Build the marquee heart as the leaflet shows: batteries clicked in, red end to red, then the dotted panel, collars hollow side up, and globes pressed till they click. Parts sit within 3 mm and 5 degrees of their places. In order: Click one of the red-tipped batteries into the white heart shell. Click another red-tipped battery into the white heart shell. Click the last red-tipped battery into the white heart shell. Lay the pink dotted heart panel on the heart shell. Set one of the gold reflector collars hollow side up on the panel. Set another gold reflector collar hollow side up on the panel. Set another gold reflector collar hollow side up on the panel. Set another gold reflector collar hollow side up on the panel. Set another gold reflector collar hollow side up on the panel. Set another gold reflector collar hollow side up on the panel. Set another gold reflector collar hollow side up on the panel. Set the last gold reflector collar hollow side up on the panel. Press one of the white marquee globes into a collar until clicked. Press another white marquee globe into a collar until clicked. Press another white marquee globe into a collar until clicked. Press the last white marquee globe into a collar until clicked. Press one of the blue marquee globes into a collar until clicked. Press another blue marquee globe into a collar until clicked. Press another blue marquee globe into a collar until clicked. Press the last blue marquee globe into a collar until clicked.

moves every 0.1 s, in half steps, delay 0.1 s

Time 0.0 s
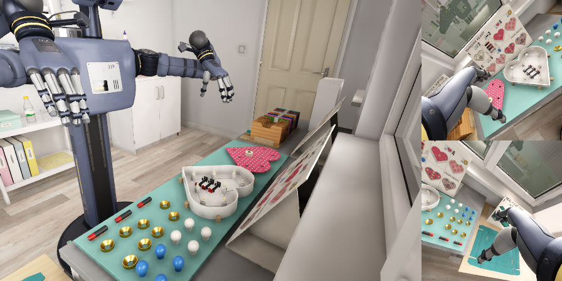C523 R430535363500600500576500435096t515488623i521606624m504606625r487607622l472604602e343526364 L503547474500600500424500565096t515512623i521394624m504394625r487393622l472396602e503533561

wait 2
Li501500500r500511501l500502501
Li502500500m501500500r500542494l502524507
Li502500500m502500500r502564467l506554496
Lr503552448l507562468
Lr502524453l504539454
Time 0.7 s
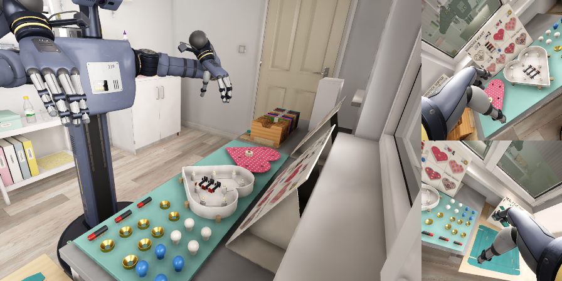C523 R430535363500600500576500435096t515488623i521606624m504606625r487607622l472604602e343526364 L503547474500600500424500565096t515512623i523394624m505394625r488449604l476436606e503533561

Li501500500l502512463
Lr500500493l500499483
Lr500500498
Lr500500498
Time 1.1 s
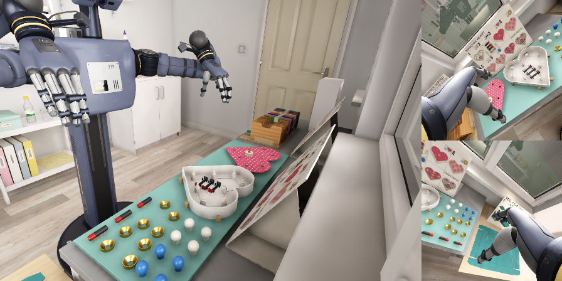C523 R430535363500600500576500435096t515488623i521606624m504606625r487607622l472604602e343526364 L503547474500600500424500565096t515512623i524395624m506394625r490460567l478461561e503533561

Ri501500500r500489501l500498501 Ll501500499
Ri502500500m501500500r500458494l502476507
Rm502500500r502436467l506446496
Rm502500500r503448447l507438468
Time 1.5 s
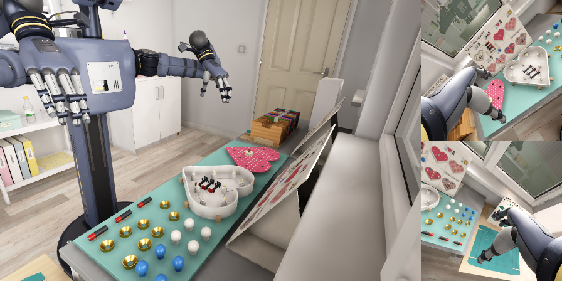C523 R430535363500600500576500435096t515488623i523605624m505606625r488564614l474578609e343526364 L503547474500600500424500565096t515512623i524395624m506394625r490460566l479461560e503533561

Ri501500500r502475456l504462454
Rl502488462
Rl500500484
Rt500501500i500499500m500499500r500501495l501500494 Lt500499500i500501500m500501500
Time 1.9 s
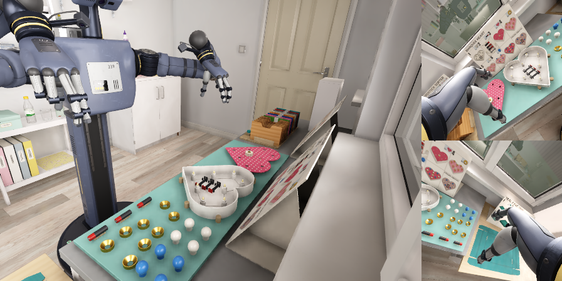C523 R430535363500600500576500435096t515488623i524605624m506606625r490539571l479539562e343526364 L503547474500600500424500565096t515512623i524395624m506394625r490460566l479461560e503533561

R502510506t500509501i500488501m500491500 L506508504t500491501i500512501m500509500
R509526515500498500500t500511501i500485501m500488500 L518522507500498500500t500488501i500515501m500512500
R518550531500496500500t500515501i500487500m500488500 L535540514500496500500t500486501i500513500m500512500
R525574544500496500500t500512500i500489500m500488500 L549560519500496500500t500489500i500512500m500512500
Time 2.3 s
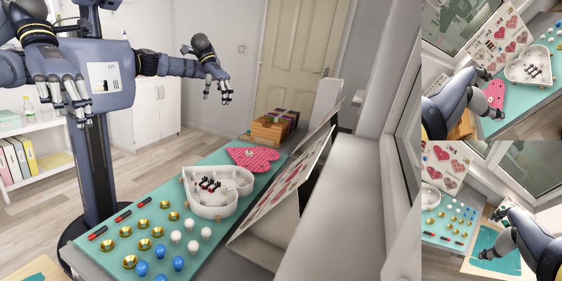C523 R432541366500600500577500436079t515499624i524591625m506595625r490540567l479539559e343529364 L507552475500600500423500564078t515501624i524409625m506405625r490460566l479461560e501534565

R529586550500496500500t500513500i500488500m500488500 L558570522500496500500t500489500i500505500m500512500
R529588552500496500500t500513500i500487500m500488500 L560572524500494500500t500494500i500506500m500505500
R529588552500496500500t500513500i500488500m500488500 L560570522t500495500m500505500
R529588550500496500500t500511500i500488500m500488500 L560570522500496498500t500494500i500504500
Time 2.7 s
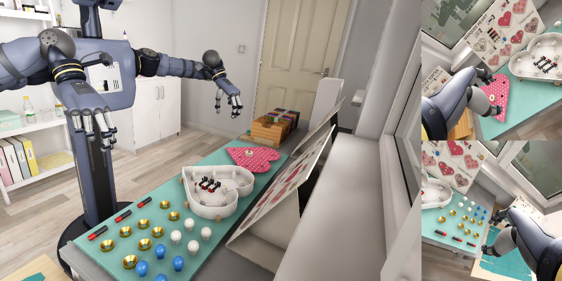C523 R439560377500600500579500439048t515515624i524576625m506580625r490540566l479539559e348537364 L520567480499600500421499561060t515491624i524417625m506415625r490460566l479461560e496536574

R529590552500496500500t500509500i500495500m500488500e526538504 L560572522500494498500t501482499i499508500m500509499r500499498l500500498
R529590552500496500500t500508500i500495500m500495500 L560572522t500495500i500503500m500503500r500499500l500500499
R529588552500496500500t500503500m500495500 L560570524498496500500t500504500i500498500m500499500r500500501l500500501
R529588552500496500500t500503500 L560570524498494500500l500500501
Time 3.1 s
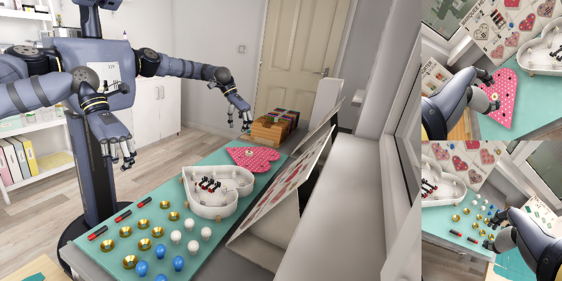C523 R446582390499600500581500441029t515525624i524568625m506569625r490540566l479539559e355546366 L535585486499600500419499558050t515485624i524420625m506419625r490460566l479461560e493538578

R527588550500496498500t500504499i500497499m500496499r500500499 L560570522500494498500
R527588550500496498500t501514496i499493498m500492497r500500497l500501498 L559572520500496498500
R523576541500496500500t500504499i500498499m500498499r500500499l500501500 L547562517500496500500
R516558525500496500500t500497501i500502501m500502501r500500501l500500501 L531548512500496500500
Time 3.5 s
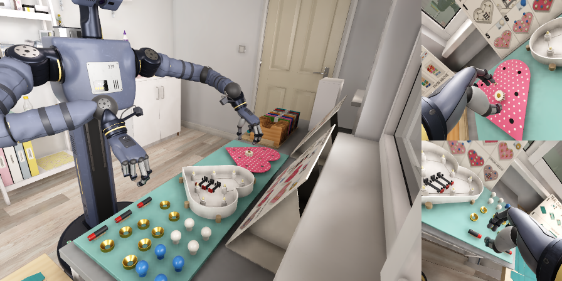C523 R451598400500600500583500444014t516534622i523563624m506563623r490540565l479540558e362558370 L546599490499600500417499556056t515489624i524418625m506417625r490460566l478461560e493541577

R507534512e506510506 L514528505500496498500
R500514504 L502510502
hold
hold
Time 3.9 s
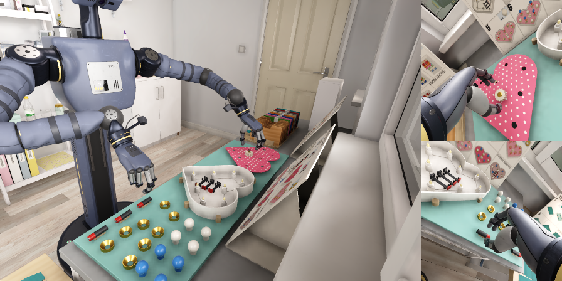C523 R452603401500600500583500444025t515527624i523567625m506567625r490540566l479539560e363559371 L548602490500600500416500554056t515489624i524418625m506417625r490460566l478461560e493543576

hold
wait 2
R502522494500496500500
R505544488
R505550490502496500500
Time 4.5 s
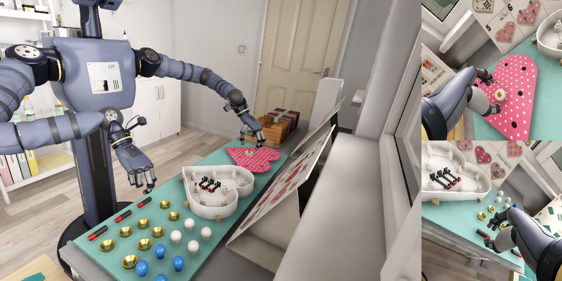C523 R453608400500600500584500446025t515527624i523567625m506567625r490540567l479539560e362560372 L548602491500600500416500554056t515489624i524418625m506417625r490460566l478461560e493543576

R506544494
R502532496 L500500500
R500518500
R500508500
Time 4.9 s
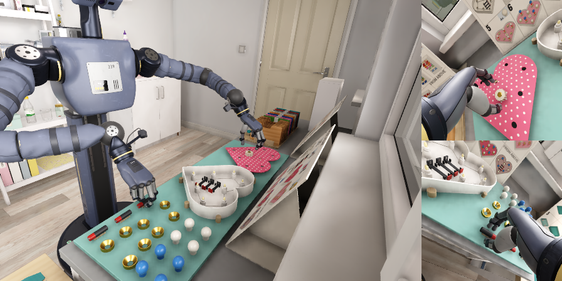C523 R453614399500600501585500447025t515526624i523567625m506567625r490540567l479539560e360563373 L548602491500600500416500554056t515489624i524418625m506417625r490460566l478461560e493543576

hold
hold
R500502500t500504500i501496500m500496500
Rt500505500i500495500m500495500
Rt500506500i500495500
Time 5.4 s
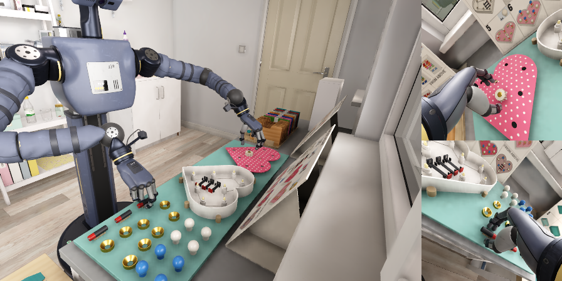C523 R453614399500600501585500447022t515527625i524565626m506564625r490540567l479539560e361563373 L548602491500600500416500554056t515489624i524418625m506417625r490460566l478461560e493543576

Rt500506500i500494500m500495500
R500502500t500506500i500495500m500495500
Rt500507499i500499500m500498500
Rt500507499m500501499
